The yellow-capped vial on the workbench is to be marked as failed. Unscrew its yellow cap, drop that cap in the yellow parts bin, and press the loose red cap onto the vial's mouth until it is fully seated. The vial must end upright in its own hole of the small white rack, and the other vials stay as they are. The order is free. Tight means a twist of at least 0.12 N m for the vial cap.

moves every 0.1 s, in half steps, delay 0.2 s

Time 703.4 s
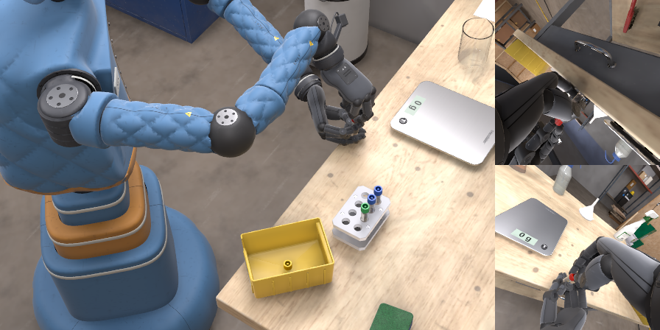C551 R537828545502600501569499428000t510541621i524551623m506557624r486543556e474784498 L540843546594503467532467589000t526450619i525442622m506470579r487453616e452811636

R492548498498524505500t511522490i499491496m500485493e503512523
Rt511518493i500494497m500487494
Rt511513496i500497499m500490496r500500501
Rt511508498i500499500m500492497r500499502
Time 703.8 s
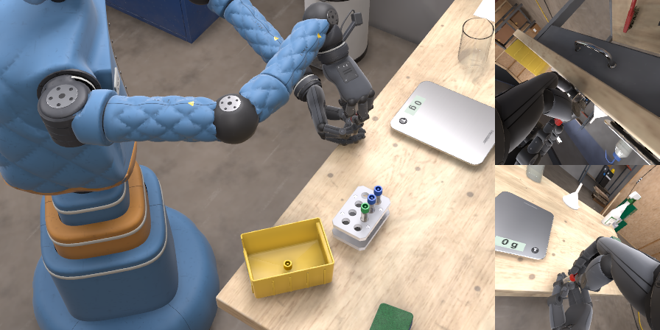C551 R537828545502600500551499414000t507542621i524550622m506557624r486543556e475784505 L540843546594502467532467589000t526450619i525442622m506470579r487453616e452811636

R492546498t510503500i500502501m500495498r500499503
R494540497t510500501i500504501m500496499r500499503
R495530498499500503500r500499503
R497522499
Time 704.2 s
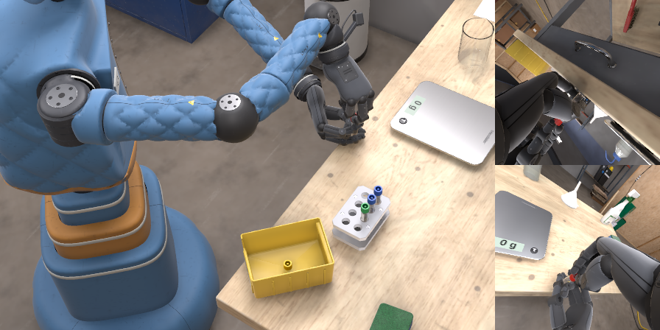C551 R537828545502600500550499413000t508541620i524550622m506557624r487542559e475783505 L540843546594502467532467589000t526450619i525442622m506470579r487453616e452811636

R497514499t508502500i500499500m500495498r500500502e500494504
R498506501t508504500e501490506
R499500503i500498500m500495498e500488509
R497496504t507506499e500492509
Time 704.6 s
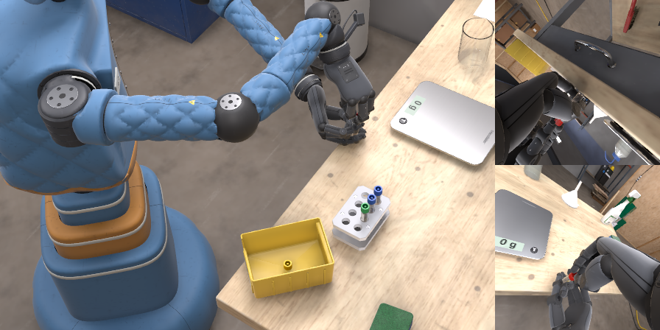C551 R537828545500600500550500414000t511540621i524553623m506555624r487541562e475781506 L540843546594503467532467589000t526450619i525442622m506470579r487453616e452811637

R496494502t506507498i500497499m500496498r500500499
Rt504508497m500496498
R498496501t503509497i500495499
Rt503510496i500495498m500495497r500500499
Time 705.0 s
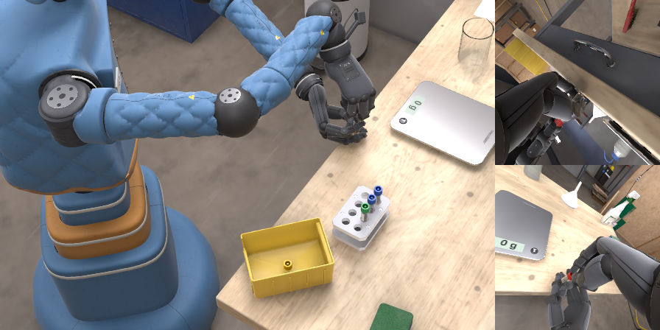C551 R537827545500600500550500413000t515540622i524554624m506553624r487541562e475780506 L540843546594503467532467589000t526450619i525442622m506470579r487453616e452810637

Rt503511496i500494498
hold
R496496502t503504498i500500499m500502499r500500501
R496494502t502490501i501511501m500513501r500499504
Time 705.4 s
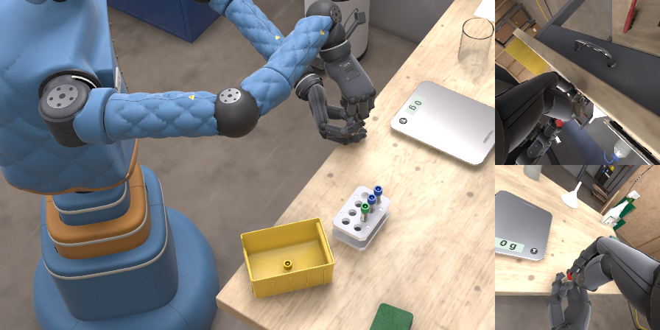C551 R537827545500600500550500413000t515541622i524553624m506552623r487541561e475780506 L540843546594503467532467589000t527450619i525442622m506470579r487453616e452810637

Rt501480502i501514501m500518502r500499505
R498494501500498500500t500480502i502517501m500517502r500499505
R496496502500486500500
R494498501500472500500r500500501
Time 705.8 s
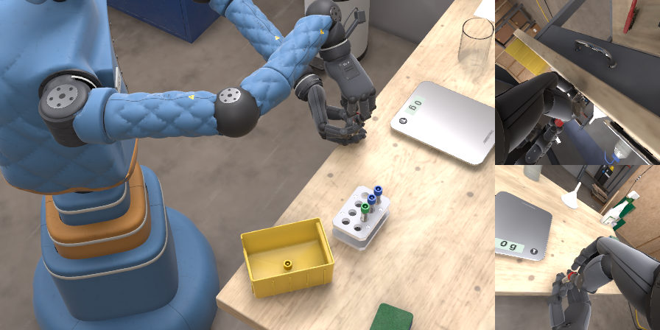C551 R537827545501600500550500413022t517528623i525565625m506567624r487540565e475779506 L540843545594503467532467589000t527450619i525442622m506470579r487453616e452810637

R494498501500464500500
R496500500500462500500
R496502500500462500500
R496504502500466500500
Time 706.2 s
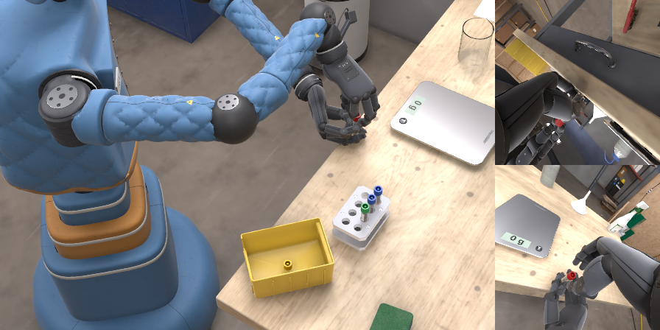C551 R537827546500600500565500424037t517520623i526573625m506573625r487540567e474779501 L540843546594503467532467589000t527450619i525442622m506470579r487453616e452810637

R496504502500480500500
R496506502
hold
hold
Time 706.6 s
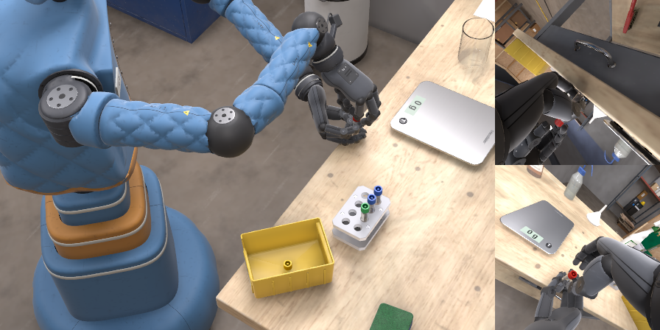C551 R537828546500600500581500441037t517520623i526573625m506573625r487540567e472780494 L540843546594503467532467589000t527450619i525442622m506470579r487453616e452810637

hold
R498500501t500505500i499494500m500495500
R499504503
R499504503t500505500i499494500m500495500
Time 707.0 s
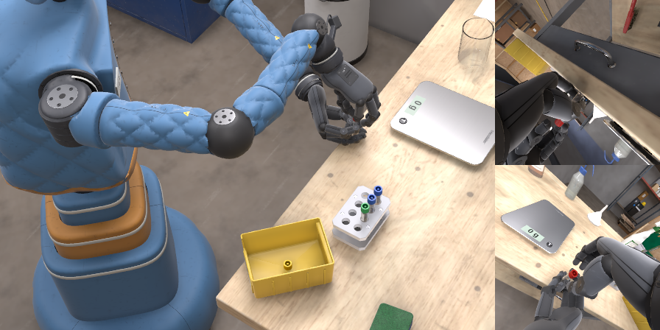C551 R537828546500600500581500441037t517520623i526573625m506573625r487540567e472781494 L540843546594503467532467589000t527450619i525442622m506470579r487453616e452810637

R499502503t500504500i499494500m500495500
Rt500503500i499494500m500495500
Rt500504500i499494500m500495500
Rt500504500i499494500m500495500
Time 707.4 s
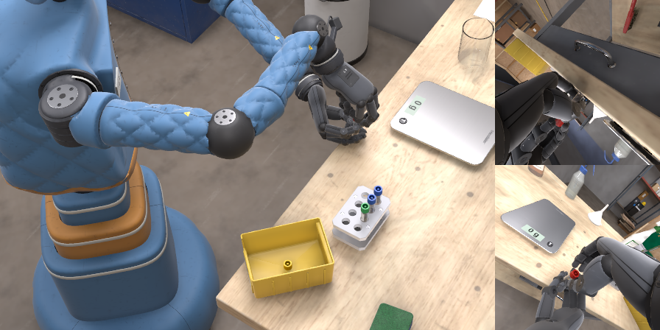C551 R537830546500600500581500441024t517526623i525566625m506567625r487540567e472781495 L540843546594503467532467589000t527450619i525442622m506470579r487453616e452810637

Rt500504500i499494500m500494500
Rt500504500i500498499m500494500
Rt500504500m500494500
Rt500501500i500496499m500499499
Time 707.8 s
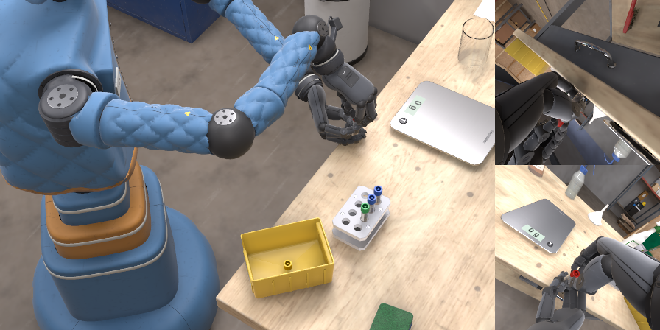C551 R537830546500600500581500441012t517530623i525559626m506559625r487540567e472781495 L540843546594503467532467589000t527450619i525442622m506470579r487454616e452810637

Rt501507498i499492499m500497498r500500499
Rt501513496i499490497m500494496r500500497
Rt501513496m500493497
Rt501514496i499490497m500493497r500500497
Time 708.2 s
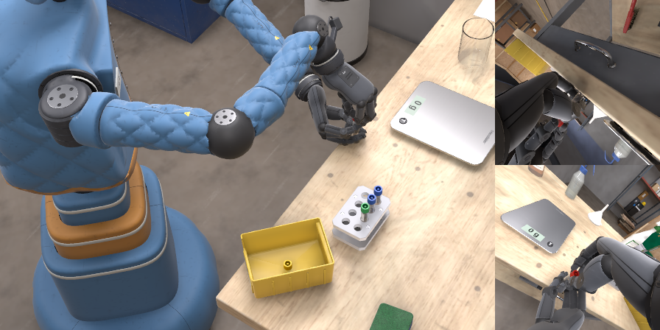C551 R537830546500600500581500441010t517531624i524558625m506558625r487540567e472781495 L540843546594503467532467589000t527450619i525442622m506470579r487454616e452810637

Ri499490497r500500497
Rm500493497r500500497 Lt499508503i500496500m500498497r499489505
Rt501515495i499489496r500500497 Lt498517503i501494500m500499496r499490503
Rr500500497 Lt498518503r499491503
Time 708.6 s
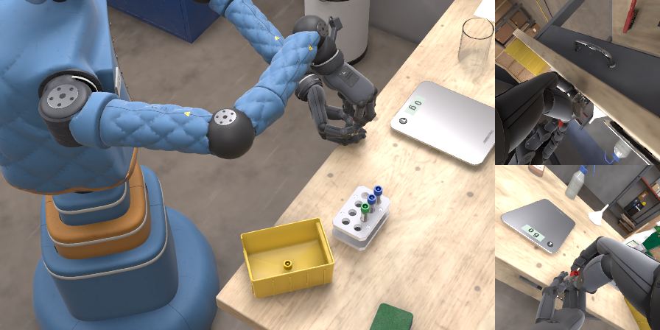C551 R537830546500600500581500441008t517532623i524557626m506557624r487540563e472781495 L540843546594503467532467589000t527450619i525442622m506470579r487454616e452810637

R496498500m500492497 Lt498518502i501494500m500500498r499491501
Rt502516495r500501498 Lt498515501i501494499m500499498r499491502
Rm500492496 Lt499507501i501494499m500499498r499491501
Rt503517495i499489496r500501499 Li501494499m500499498r499490501
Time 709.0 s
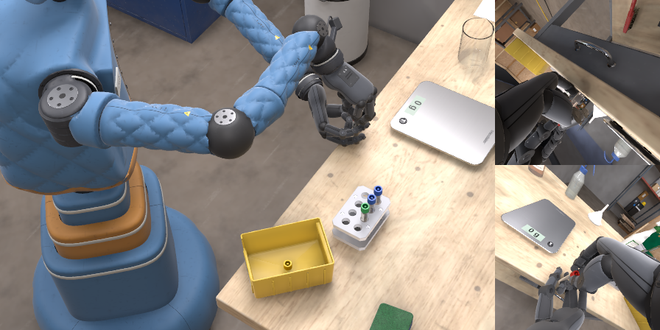C551 R537830546500600500581500441008t516532623i524557625m506557625r487540559e472781494 L540843546594503467532467589000t524469622i525438621m506469574r486442620e452810637

Rt503517494r500501499 Lt500499500i501494499m500500498
Rr500501499 Li501492500m500500498
Li501490501m500499498
Rt502518494i499488496m500492496r500501499 Li501487502m500499498
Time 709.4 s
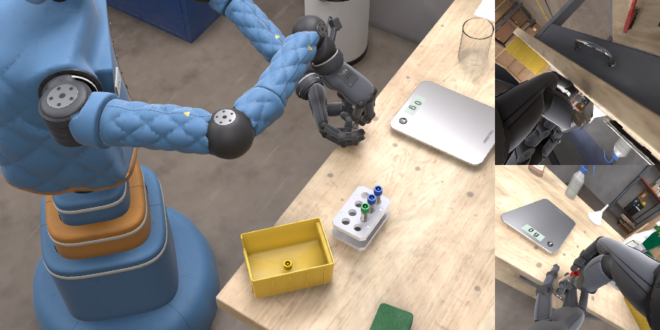C551 R537830546500600500581500441008t517532623i524557625m506556624r487542557e472781494 L541843546594504467532468589009t523476623i525433619m506468571r485429621e452810637

Li501487502m500499498
Rt502519493i499488495 Li501487501m500499498
L490504499i501488501m500499498
L484498500i501492500m500499498
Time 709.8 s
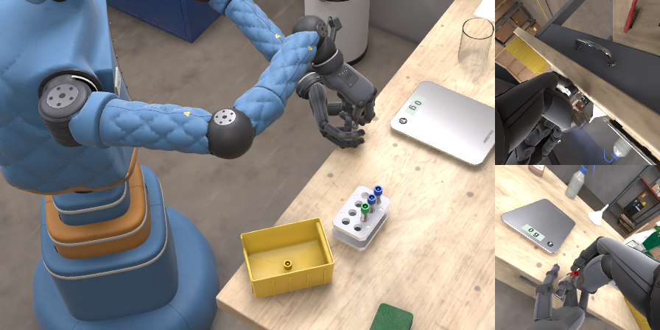C551 R537830546500600500581500441008t517532623i524557626m506556624r486543556e472781494 L541842546594504467532468589014t524475623i526424621m506466569r485429622e452809637

R498494501 L475492504i500498499
R498478501 L465486510i500504499
R496462502e499476507 L455480518
R496450502e499474507 L447478520t500501500r500499500
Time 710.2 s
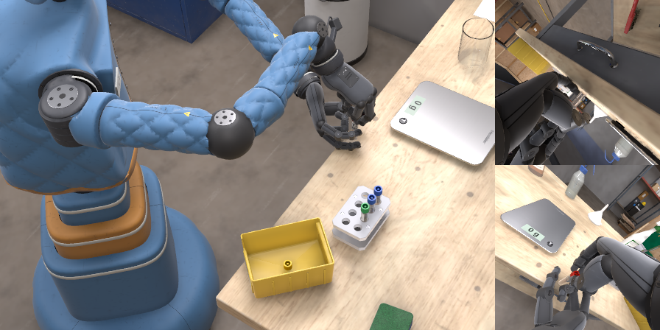C551 R537830545500600500581500441008t516532623i524556625m506556624r486543556e472781494 L537841547594504467532467589018t524476623i527416621m506465567r485429622e453809642

R496444502e500478509 L443478522t500502501
R496432502e499474512 L443478522t499503501r500498500
R497418499e497466511 L443472522
R495418482e492466498 L443470520
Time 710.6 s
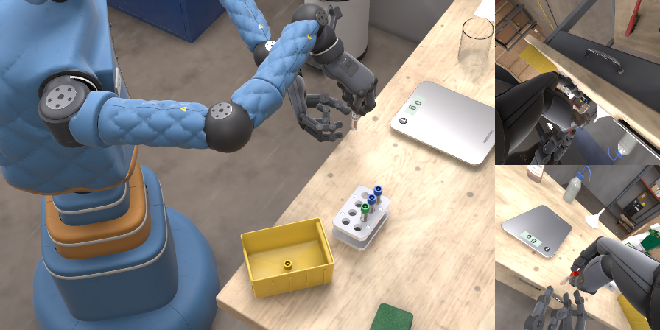C551 R537819546500600500581500441008t516532623i524556625m506556624r486543556e472775495 L526838551594503467532467589018t523477624i527420621m506465566r485428622e453806654

R494430460t504519494e488470477 L446474518t500501500
R494454435 L458476514
R494480417 L467484511
R494492410 L482490505
